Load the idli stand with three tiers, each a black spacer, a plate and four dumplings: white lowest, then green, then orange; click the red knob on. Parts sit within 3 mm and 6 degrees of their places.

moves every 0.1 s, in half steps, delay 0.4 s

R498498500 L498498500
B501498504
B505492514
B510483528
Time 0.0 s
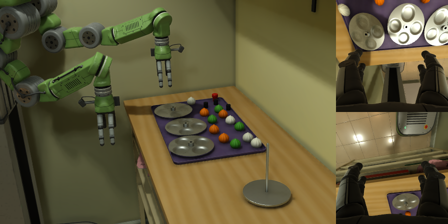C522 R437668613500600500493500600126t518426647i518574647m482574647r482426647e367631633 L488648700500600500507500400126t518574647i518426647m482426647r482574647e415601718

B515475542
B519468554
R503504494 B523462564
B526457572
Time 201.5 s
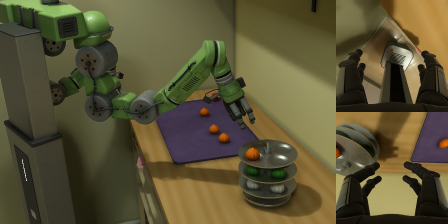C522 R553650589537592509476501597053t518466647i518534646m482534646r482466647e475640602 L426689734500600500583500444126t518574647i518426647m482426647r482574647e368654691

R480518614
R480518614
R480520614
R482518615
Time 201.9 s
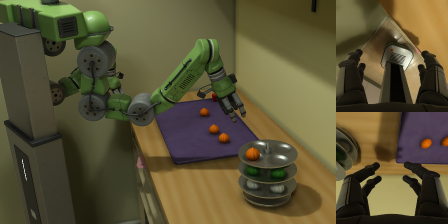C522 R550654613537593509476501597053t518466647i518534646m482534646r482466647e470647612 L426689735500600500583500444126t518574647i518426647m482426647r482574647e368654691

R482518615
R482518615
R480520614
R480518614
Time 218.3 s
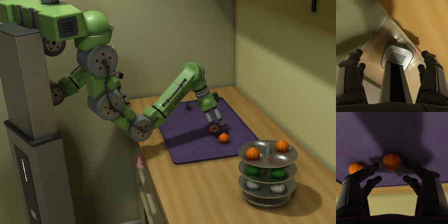C522 R541693671537593503493500600053t518465646i518534646m482534646r482466646e461673634 L426689735500600500583500444126t518574647i518426647m482426647r482574647e368654691

Rt500502500i500497500m500497500r500503500
Rt500508500i500492500m500492500r500508500
Rt500506500i500496500m500496500r500504500
Ri500494499m500494499r500506499
Rt500501500i500498500m500498500r500502500
Rt500505500i500495500m500495500r500504500
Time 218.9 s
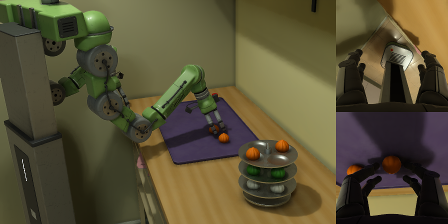C522 R541694671538593503493500600052t518466646i518534646m482534646r482466646e460673633 L426689735500600500583500444126t518574647i518426647m482426647r482574647e368654691

Rt500500501i500501500r500504500
Rt500501500i500499500m500499500r500501500
Rt500503499i500494499m500497499r500503499
Ri500494499
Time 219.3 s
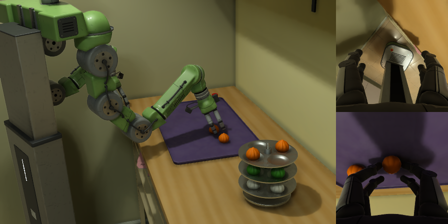C522 R541694671538593503493500600041t518471646i518528646m482527646r482473646e460673633 L426689735500600500583500444126t518574647i518426647m482426647r482574647e368654691

R498496499t500505499i500493499m500496499r500504499
R498482499
R499464497
R504440486
R513426473
R524424454500502500500
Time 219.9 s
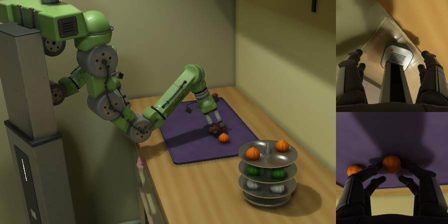C522 R541694671537593503493500600038t518473647i518527647m482523645r482477645e460673633 L426689735500600500583500444126t518574647i518426647m482426647r482574647e368654691

R531432437500504500500
R539440421500506500500
R544448410500508500500
R548454403500510500500
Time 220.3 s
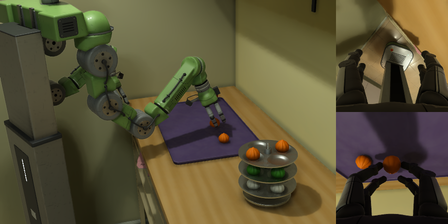C522 R542683668538593503492500600037t518473647i518527647m482521645r482479645e464669634 L426689735500600500583500444126t518574647i518426647m482426647r482574647e368654691

R548458401500510500500
R548462401498510499500
R548464401498510499500
R545464399498508499500
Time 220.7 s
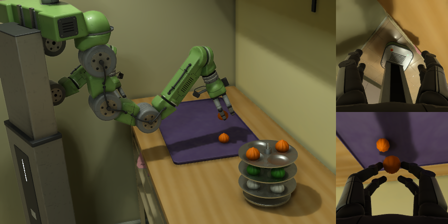C522 R550671653538593502496500600036t518474647i518526647m482521645r482479645e471662631 L426689735500600500583500444126t518574647i518426647m482426647r482574647e368654691

R541464398500508500500
R537466396500510500500t500504499i500494499m500498500r500502500
R536466395499510497500
R532466394499510497500
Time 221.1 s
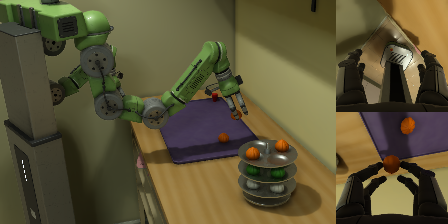C522 R561663633537593499503500600036t518474647i518526647m482521645r482479645e480656624 L426689735500600500583500444126t518574647i518426647m482426647r482574647e368654691

R526466393498510499500
R520468390498508499500
R516470390498508499500
R512470389501510498500
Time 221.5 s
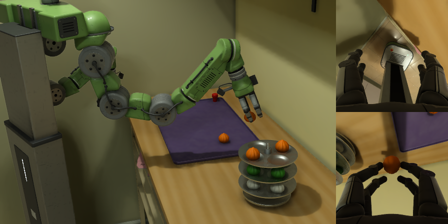C522 R569657611537593497509499600035t518474647i518525647m482520645r482480645e488649615 L426689734500600500583500444126t518574647i518426647m482426647r482574647e368654691

R508470389501510498500
R501472388498510499500
R499474389498510499500
R497476388498510499500
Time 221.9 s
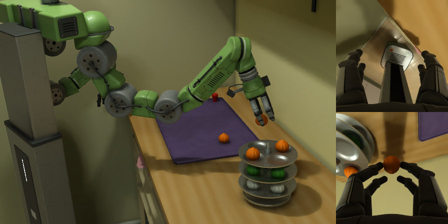C522 R575651588537593494515500599035t518474647i518525647m482519645r482481645e494642604 L426689734500600500583500444126t518574647i518426647m482426647r482574647e368654691

R497480388499508497500
R495490392499506497500
R497502402498506499500
R496516432
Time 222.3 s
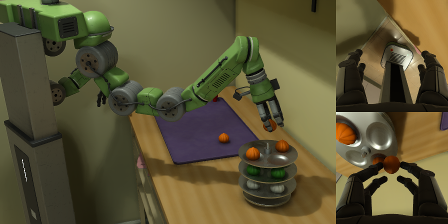C522 R576646565536593492522500598035t518474647i518525647m482519645r482481645e497635592 L426689734500600500583500444126t518574647i518426647m482426647r482574647e368654691

R498522466
R497518492
hold
hold
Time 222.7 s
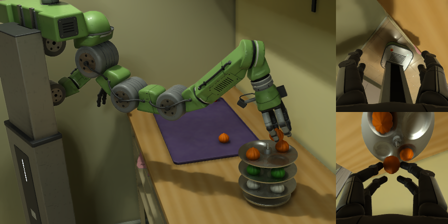C522 R576644543536593490527500596035t518474647i518525647m482519645r482481645e498629580 L426689734500600500583500444126t518574647i518426647m482426647r482574647e368654691

hold
hold
hold
hold
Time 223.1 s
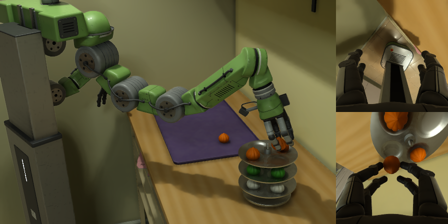C522 R576648538536593490527500596035t518474647i518525647m482519645r482481645e498630579 L426689735500600500583500444126t518574647i518426647m482426647r482574647e368654691

R495496502
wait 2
R497498501
hold
R497506501
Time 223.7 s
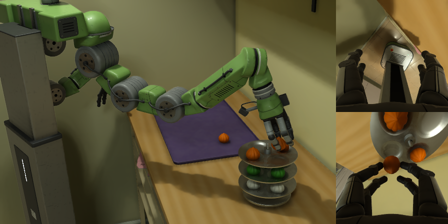C522 R576648538536593490527500596034t518474647i518525647m482519645r482481645e498630579 L426689734500600500583500444126t518574647i518426647m482426647r482574647e368654691

R497518501
R496530503
R497538501
R497538501
R497528501
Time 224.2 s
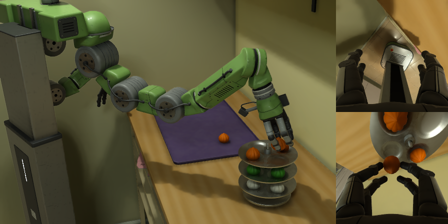C522 R576649539536593490527500596034t518474647i518525647m482519645r482481645e498631579 L426689734500600500583500444126t518574647i518426647m482426647r482574647e368654691

R497514501t500502500i500497499
R497504501t500499500i500499500
Ri500501500m500501500r500499500
Rt500498500i500502500m500502500r500498500
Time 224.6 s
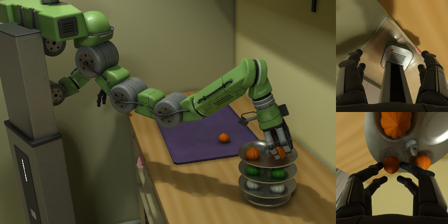C522 R576657539536593490527500596034t518474647i518525647m482519645r482481645e496636580 L426689734500600500583500444126t518574647i518426647m482426647r482574647e368654691

Rt500498500i500503500m500503500r500497500
Rt500496500i500505500m500508501r500492501
Rt500496500i500505500m500510501r500490501
Rm500509501r500491501
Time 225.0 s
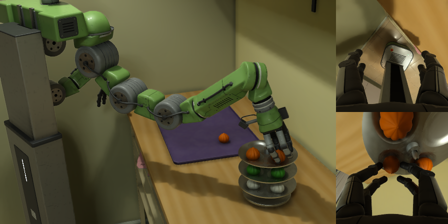C522 R576658539536593490527500596037t518473647i518526647m482519645r482481645e496637580 L426689734500600500583500444126t518574647i518426647m482426647r482574647e368654691

hold
hold
hold
Rm500501500r500499500
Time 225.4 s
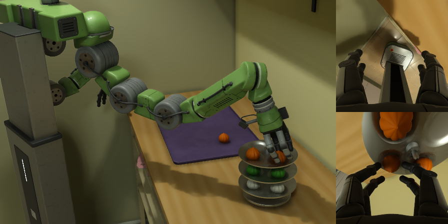C522 R576658539536593490527500596045t518469647i518530647m482527646r482473646e496637580 L426689734500600500583500444126t518574647i518426647m482426647r482574647e368654691

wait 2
R497480501
R497460501
R496432503
R493418510t500498500i500503500m500503500r500497500
R487426538t500497500
R479452568501502498500
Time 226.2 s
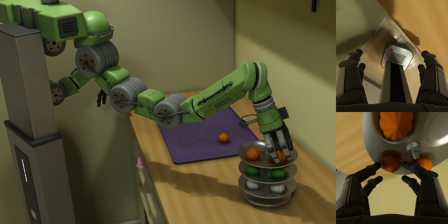C522 R576657539536593490527500596047t518468647i518531647m482531646r482469646e496636580 L426689734500600500583500444126t518574647i518426647m482426647r482574647e368654691

R473486596501504498500
R470510607499504497500
R467528613499504497500
R467536613499506497500
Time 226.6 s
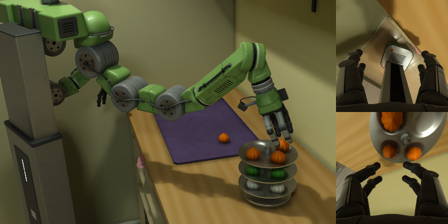C522 R575643542536593489527500596050t518467647i518533647m482533646r482467646e498629580 L426689734500600500583500444126t518574647i518426647m482426647r482574647e368654691

R468540611499506497500
R468538611499506497500
R468538611501506498500
R468538611501506498500
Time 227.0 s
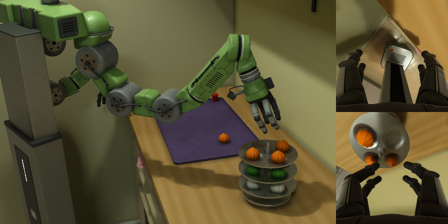C522 R570643562538591488530500595053t518465647i518534647m482534646r482466646e493638592 L426689735500600500583500444126t518574647i518426647m482426647r482574647e368654691

R468540611499504497500
R468538611499504497500
R468538611499506497500
R468536611499506497500
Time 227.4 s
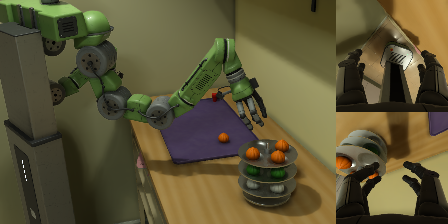C522 R564651585540590485534500594053t518465647i518534647m482534646r482466646e486649606 L426689734500600500583500444126t518574647i518426647m482426647r482574647e368654691

R469538609499506497500
R470538607501504498500
R470542607501504498500
R469546605500504496500
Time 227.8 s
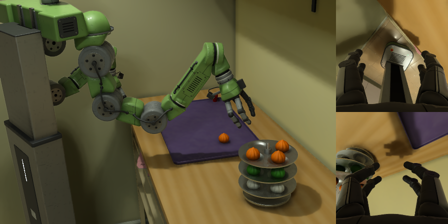C522 R558659607542589482538501592053t518465647i518534647m482534646r482466646e478657618 L426689735500600500583500444126t518574647i518426647m482426647r482574647e368654691

R471554595499504497500
R478558580
R487552551
R491540524503500499500
